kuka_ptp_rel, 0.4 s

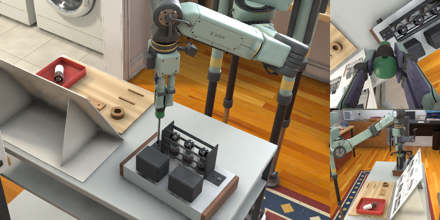R joints -37 109 66 84 72 115 168, 725 -71 226, 1 0 -100, 68 73 1, 31. Torso joints 608. Base. Camera 1632 356 1037, -69 -32 -65, -45 89 4

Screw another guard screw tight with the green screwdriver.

PTP_REL {A1 -0.93, A2 2.37, A3 1.64, A4 -0.52, A5 -2.64, A6 -1.71, A7 -23.74}
GRIP(19.4)
